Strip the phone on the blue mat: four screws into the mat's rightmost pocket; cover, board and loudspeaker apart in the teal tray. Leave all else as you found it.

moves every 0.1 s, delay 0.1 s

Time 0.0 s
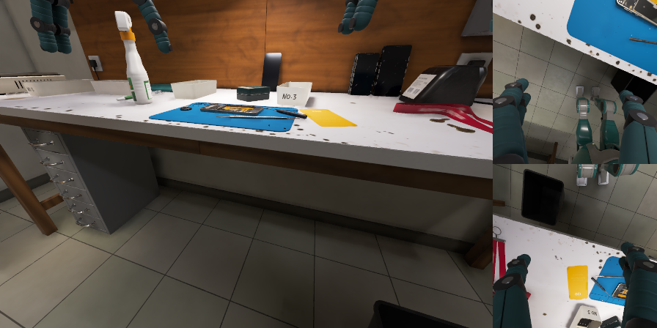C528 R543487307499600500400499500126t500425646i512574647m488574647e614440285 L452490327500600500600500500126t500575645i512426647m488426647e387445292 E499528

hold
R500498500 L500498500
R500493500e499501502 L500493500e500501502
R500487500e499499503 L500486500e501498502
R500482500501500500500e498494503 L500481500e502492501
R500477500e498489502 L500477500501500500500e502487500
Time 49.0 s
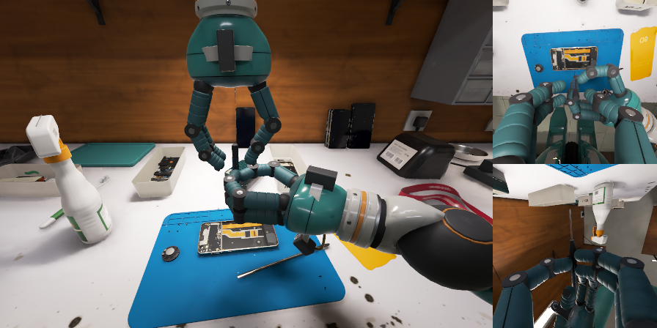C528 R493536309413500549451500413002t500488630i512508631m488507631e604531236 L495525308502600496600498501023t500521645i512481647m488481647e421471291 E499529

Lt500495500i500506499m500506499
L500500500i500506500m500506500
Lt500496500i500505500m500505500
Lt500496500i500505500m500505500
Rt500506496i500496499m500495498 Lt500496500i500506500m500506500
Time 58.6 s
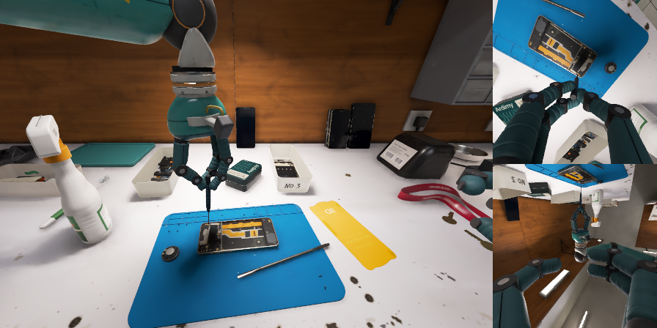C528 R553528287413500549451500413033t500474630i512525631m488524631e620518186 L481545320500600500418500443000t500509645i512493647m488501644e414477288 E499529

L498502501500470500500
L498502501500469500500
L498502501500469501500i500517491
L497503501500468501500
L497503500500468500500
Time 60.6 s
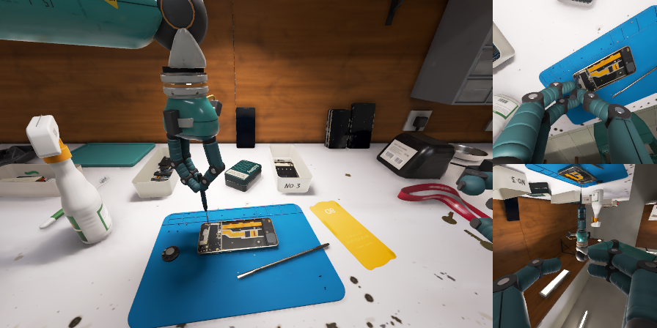C528 R553528287413500549451500413033t500474630i512525631m488524631e620518186 L478545320500600500590500457000t500509645i512493647m488501644e411482286 E499529

hold
L500502500499498501500
L499502499499487500500
L499502498500475500500
L499502498500468500500
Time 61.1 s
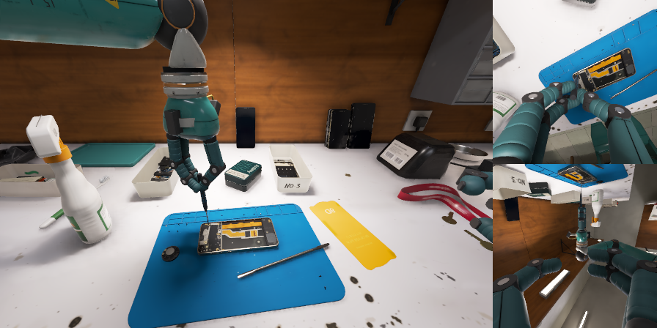C528 R553528287413500549451500413033t500474630i512525631m488524631e620518186 L478545320500600499593500464000t500509645i512493647m488501644e411482286 E499529

L500502497500467500500
L501501497500467501500
L501502498500466501500
L501502498500466500500
L501501497500466500500
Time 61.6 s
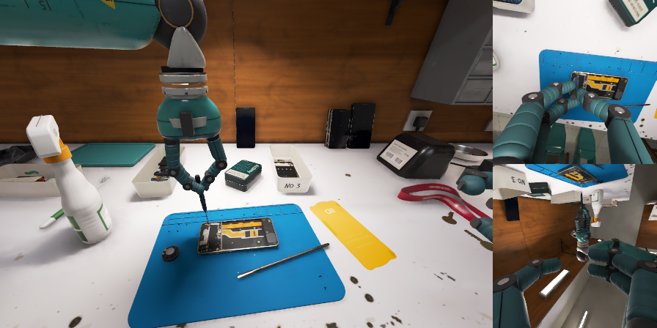C528 R553528287413500549451500413033t500474630i512525631m488524631e620518186 L478545318500600500597500524000t500509645i512493647m488501644e411484286 E499529

L500502498500466500500
L501502498500467500500
L502501498500467500500
L502501500499466500500
L502502500499466500500
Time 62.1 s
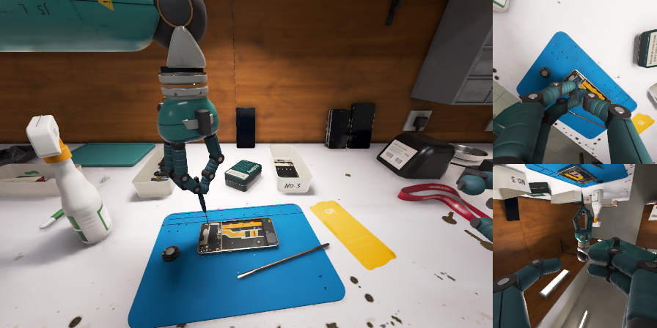C528 R553528287413500549451500413033t500474630i512525631m488524631e620518186 L479545317501600500565500576000t500509645i512493647m488501644e411486285 E499529

L502502499500466500500
L502501499500467500500
L502501500500467500500
L502502500500466500500
L502502500500466500500
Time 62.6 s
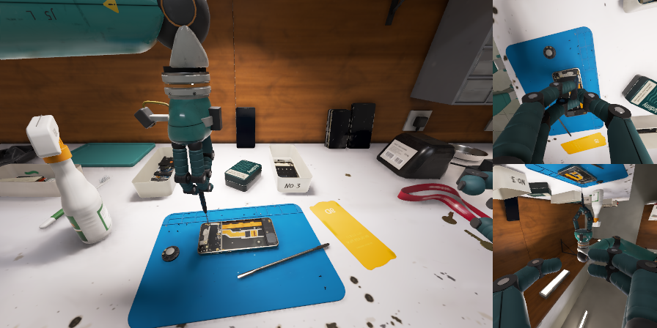C528 R553528287413500549451500413033t500474630i512525631m488524631e620518186 L480544317501600500509500600000t500509645i512493647m488501644e412489285 E499529

L502502500500466500500
L501502501500466500500
L501501501500467500500
L501502501500467500500
L501502502500466500500
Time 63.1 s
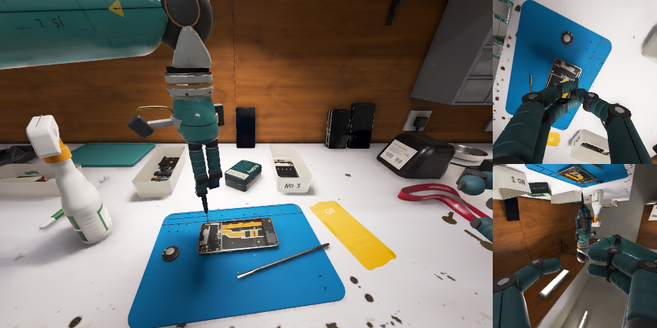C528 R553528287413500549451500413033t500474630i512525631m488524631e620518186 L481544318501600500449500586000t500509645i512493647m488501644e413492284 E499529

L501501502500466500500
L501502502500466500500
L500502502500466500500
L500501502500466500500
L500502502500467500500
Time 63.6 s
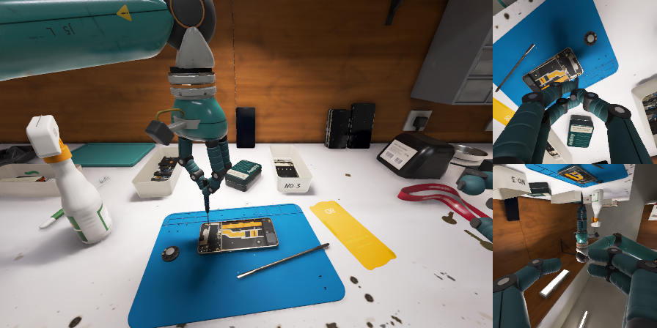C528 R553528287413500549451500413033t500474630i512525631m488524631e620518186 L482544319501600501408501540000t500509645i512493647m488501644e415495284 E499529

L500502502500467500500
L500501502500468500500
L499501501500478500500
hold
hold
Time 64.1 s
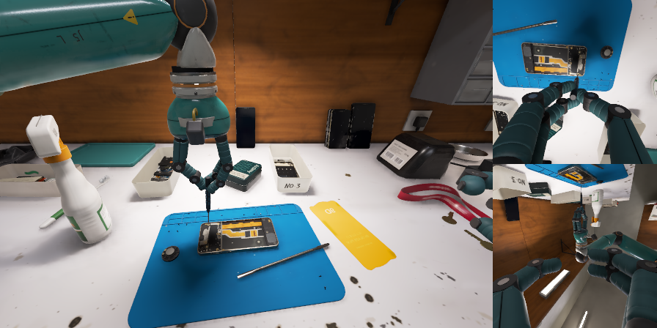C528 R553528287413500549451500413033t500474630i512525631m488524631e620518186 L482544320501600501401501486000t500509645i512493647m488501644e416498283 E499529

hold
hold
L500497500
L500493501499504500500
L501494500499523500500
L501497498500543500500
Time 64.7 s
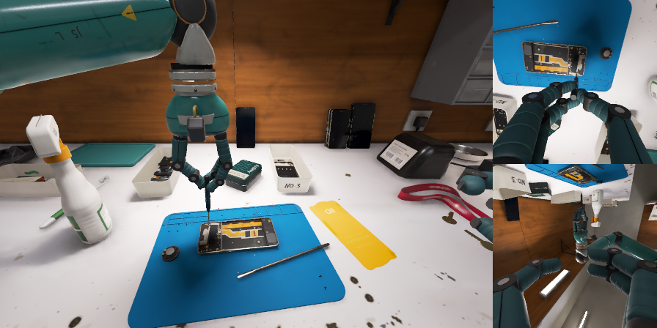C528 R553528287413500549451500413033t500474630i512525631m488524631e620518186 L481543320501600501401501487000t500509645i512493647m488501644e416497283 E499529

L500499497500553500500
L499500496500555500500
L499500497500556500500
L498500498499556501500
L497500499499556500500
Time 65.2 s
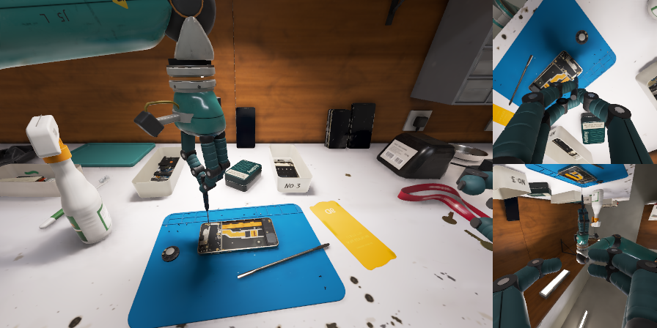C528 R553528287413500549451500413033t500474630i512525631m488524631e620518186 L481542318501600500431500572000t500509645i512493647m488501644e414492285 E499529

L497500497500555500500
L497500498500555500500
L497500499500556500500
L497500500500556500500
L496500501500555500500
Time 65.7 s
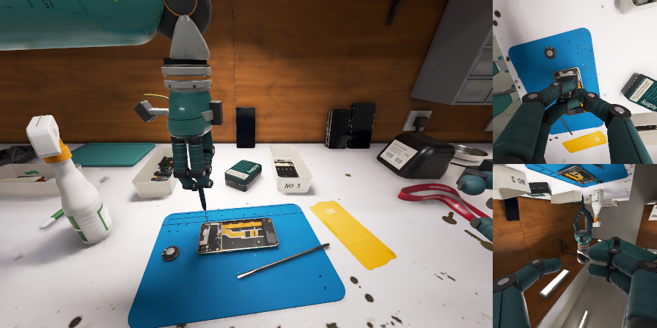C528 R553528287413500549451500413033t500474630i512525631m488524631e620518186 L480542317500600500527500596000t500509645i512493647m488501644e411487285 E499529

L497500503499555500500
L497500502500556500500i500519490
L498500502500556500500
L498500503500556500500
L499500503500555500500
